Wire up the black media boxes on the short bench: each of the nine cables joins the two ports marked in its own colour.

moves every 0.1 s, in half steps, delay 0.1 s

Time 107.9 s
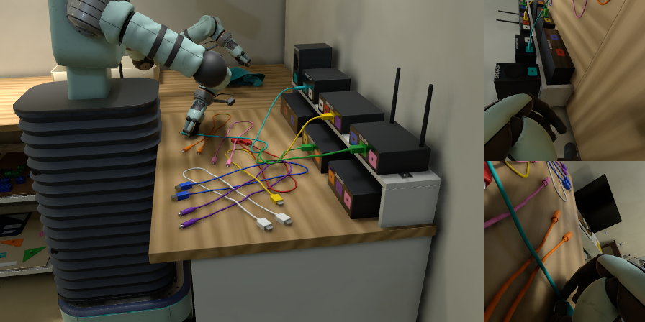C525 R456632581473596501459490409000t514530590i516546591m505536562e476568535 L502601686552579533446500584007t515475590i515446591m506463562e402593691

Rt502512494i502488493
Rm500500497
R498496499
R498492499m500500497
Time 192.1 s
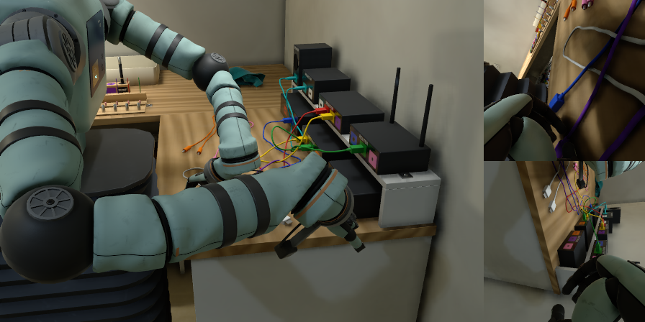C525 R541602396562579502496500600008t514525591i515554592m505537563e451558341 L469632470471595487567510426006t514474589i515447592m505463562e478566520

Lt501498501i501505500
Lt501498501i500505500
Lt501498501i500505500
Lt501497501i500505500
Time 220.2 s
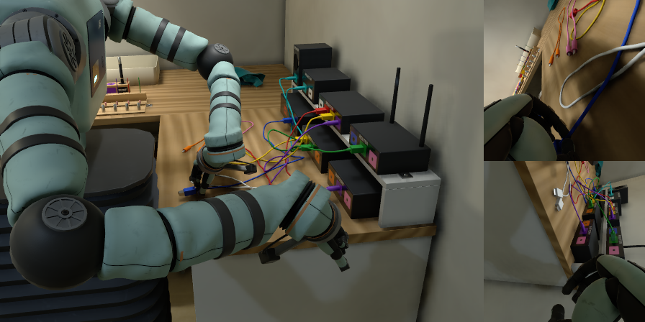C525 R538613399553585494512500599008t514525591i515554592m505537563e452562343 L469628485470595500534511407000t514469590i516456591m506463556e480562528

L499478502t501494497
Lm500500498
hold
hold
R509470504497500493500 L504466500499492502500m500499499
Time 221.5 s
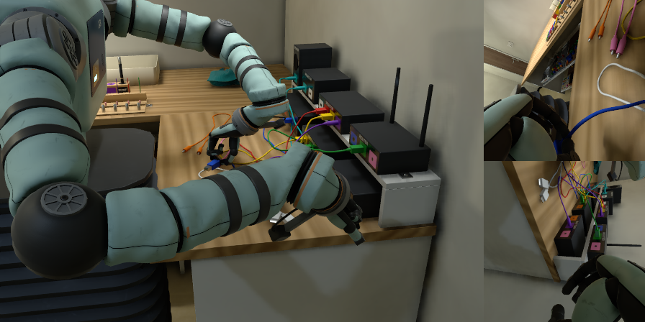C525 R543601399561579492512500599008t514525591i515554592m505537563e453558342 L484610484477595479586509449000t515470590i516457591m506462553e483549541

L547484501498434499500
L546484503497434498500t501493497
L546484503497434498500
L545482500498434499500t501492496i500508495
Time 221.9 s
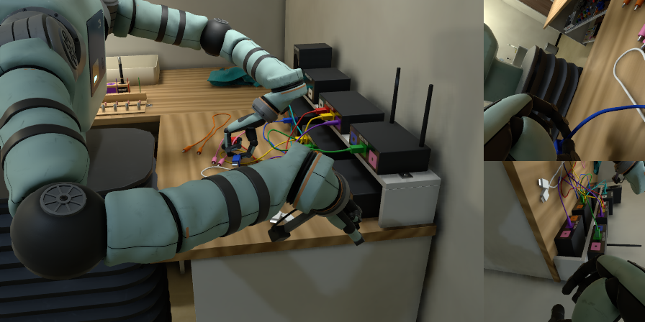C525 R543602399561579493512500599008t514525591i515554592m505537563e453558342 L495607484491595470600508497000t515470590i518457592m506462553e480550550

L545482500499432497500t501490495i500509494
L547482501499432497500t501489494i501510493
L547482501498434496500t502488493i503511492e485494535
L547482501498434496500t502487493i503513492
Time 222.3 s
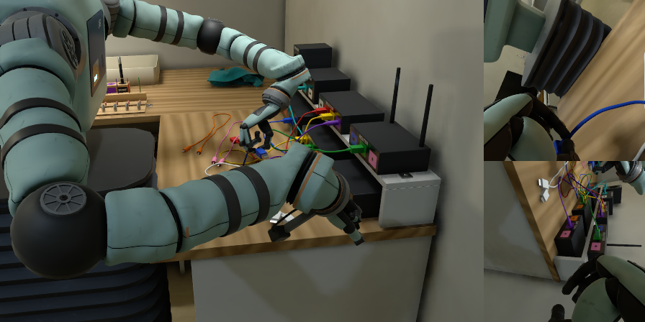C525 R543602399561579493512500599008t514525591i515554592m505537563e453558342 L506604484509595469588507547000t514469590i516457592m506462553e476551558

L547484501499434497500t502486492i503513491
L544484502499434497500
L544482502499432497500
L547482501499432497500
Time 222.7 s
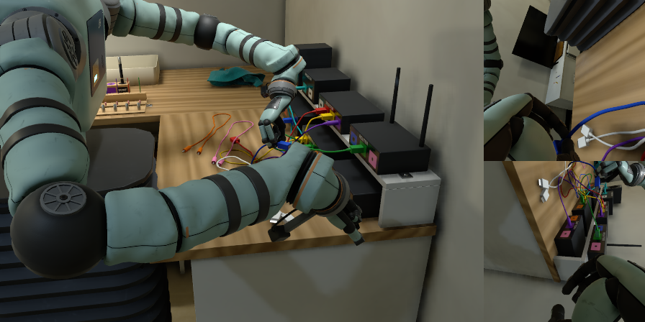C525 R543602399561579492512500599008t514525591i515554592m505537563e453558342 L518601485524594478554506584000t514469590i516457591m506462553e473548565

L548484500500434496500e505462508
L549486501502434497500
L556490502501436498500
L566506504501452498500
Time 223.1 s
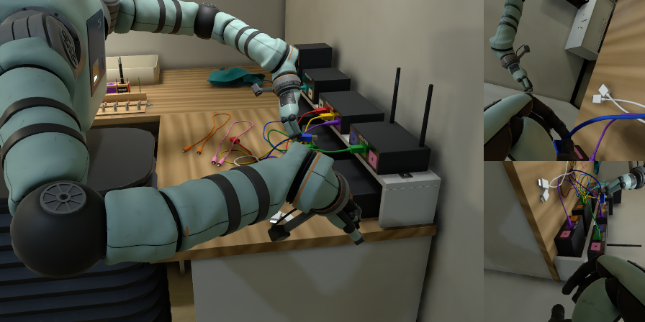C525 R543601399561579492512500599008t514525591i515554592m505537563e453558342 L529598486533594494505505600000t514469590i516457591m506462553e474541567

L574518507501468498500
L564516508501484498500
L546510506
L523504505
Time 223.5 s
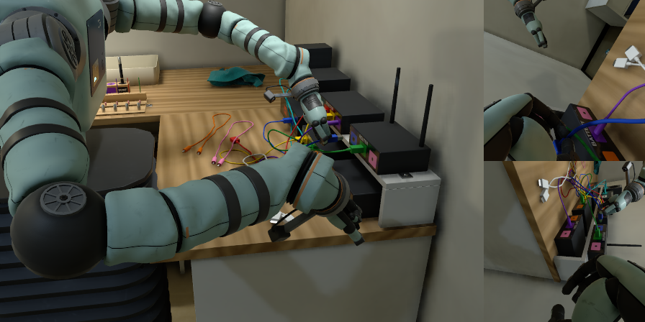C525 R543602399561579492512500599008t514525591i515554592m505537563e453558342 L545600488534594503479505598000t514469590i516457591m506462553e478541560

hold
Lt502488494i503511493
L497496501t501492497i501508496
L499498502501500498500t501494498i501506497
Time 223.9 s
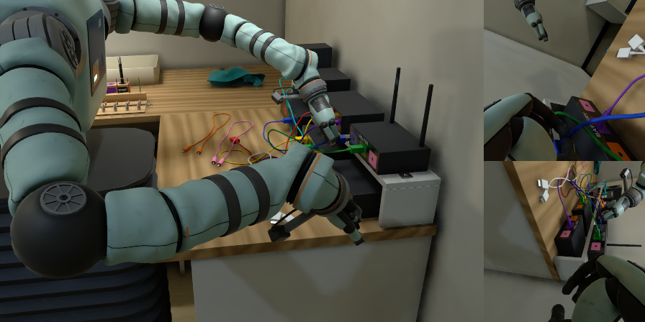C525 R543601399561579492512500599008t514525591i515554592m505537563e453558342 L548601488534594503479505598000t514469590i516457591m506462553e478542558

L505500503504500500500t501493497
L507500504508500503500i500507496
L505500503506500502500
hold
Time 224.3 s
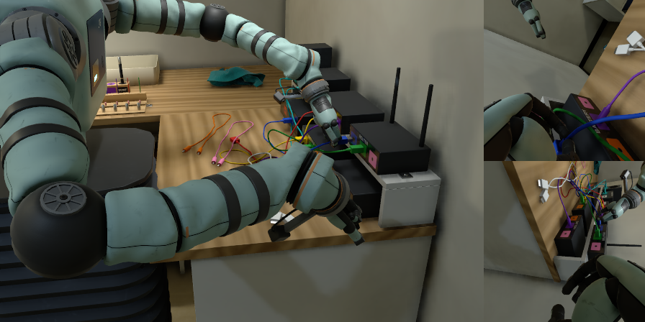C525 R543602399561579492512500599008t514525591i515554592m505537563e453558342 L549602489534594506479501598000t514470591i516457592m506462553e479542557

L502496501
L505496503
L508496503
L508496503
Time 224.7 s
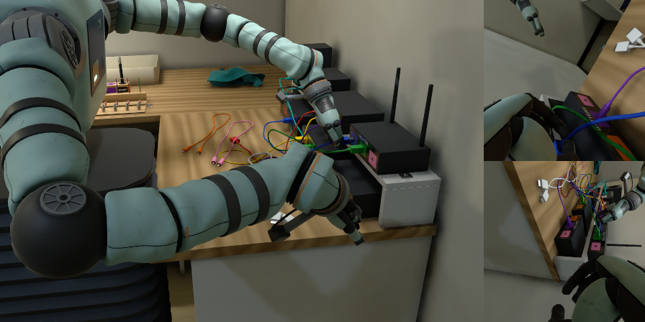C525 R543602399561579492512500599008t514525591i515554592m505537563e453558342 L550602489533594507479500598000t514470591i516457592m506462553e480542556

R499496502 L511494502t501491496i501508495
L513496501t502490495i502509494
Lt501488494i501510493
Lt502487493i501511492
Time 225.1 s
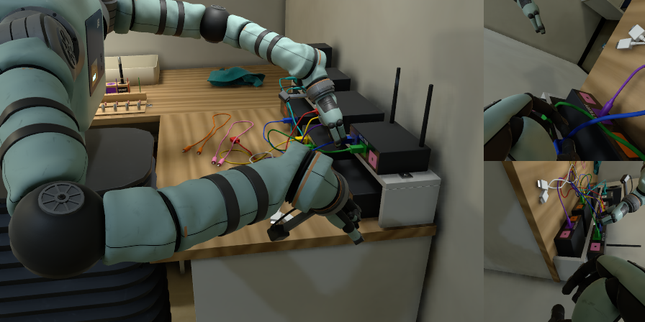C525 R543601399561579492512500599008t514525591i515554592m505537563e453558342 L552602489534594507479500598000t515470590i518457592m506462553e480543554

Lt502486493i502512492
Li502513492
L505496503t502486493
L508496503
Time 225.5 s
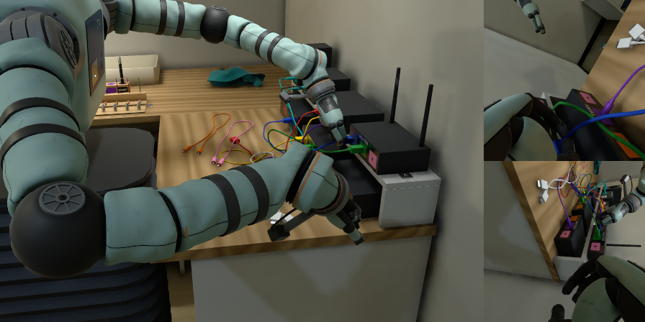C525 R543601399561579493512500599008t514525591i515554592m505537563e453558342 L552602489534594507479500598000t515469590i516457591m506462553e480543554

L511496505
L515498507
L516498505
L513498506
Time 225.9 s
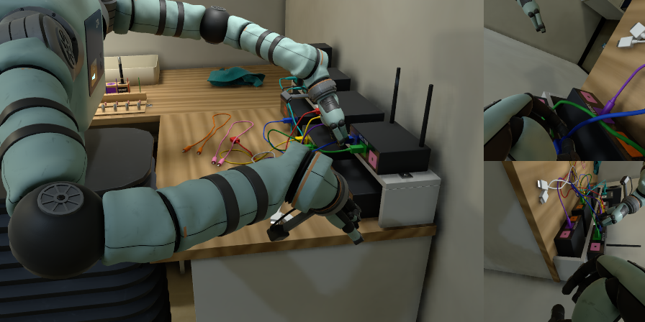C525 R542601399561579493512500599008t514525591i515554592m505537563e453558342 L553602489534594507479500598000t515469590i516457591m506462553e481543553

hold
L506498502
L504498500
hold
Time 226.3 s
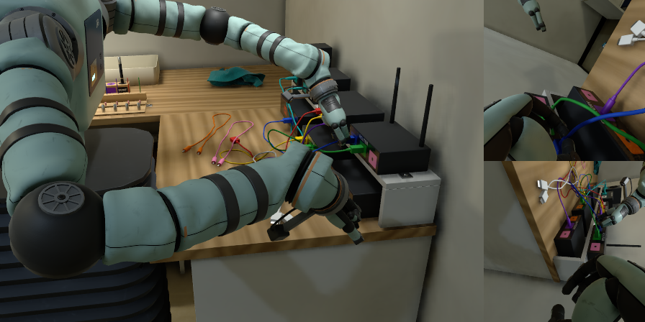C525 R542601399561579492512500599008t514525591i515554592m505537563e454558342 L554602489534594507479500598000t515470590i516458591m506462553e481543553

L503496502
hold
hold
Li502512492
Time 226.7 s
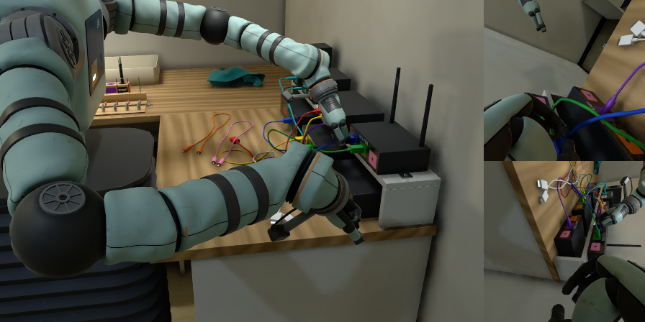C525 R543601399561579492512500599008t514525591i515554592m505537563e453558342 L554602489534594507479500598000t515470590i516458591m506462553e481543553

L504498500t501490495i501507495m500500502
Lt500498499i499497499m500500505
Lt500504501i499489501m500502507
Lt500505501i499488501m500501507
Lt499506501i498490501
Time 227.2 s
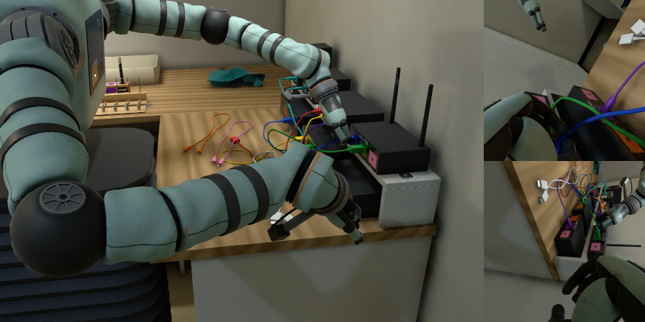C525 R543601400561579492512500599008t514525591i515554592m505537563e453558342 L554602489534594507479500598001t515472590i516452590m506464559e481543553

Li498493501m499499503
Lt498503501i499499500
Li500502500
L498496503
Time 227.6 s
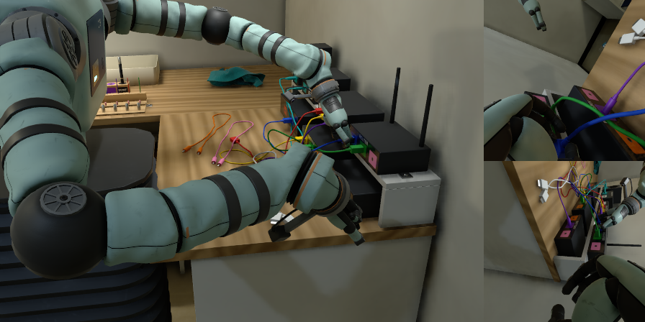C525 R543601399561579492512500599008t514525591i515554592m505537563e453558342 L554602489534594507479500598010t515476591i514444592m505463562e481543552

L494492501
L477474499
L456456498500502500500t499499500e493460533
L426460507500512500500t500498500e484462551
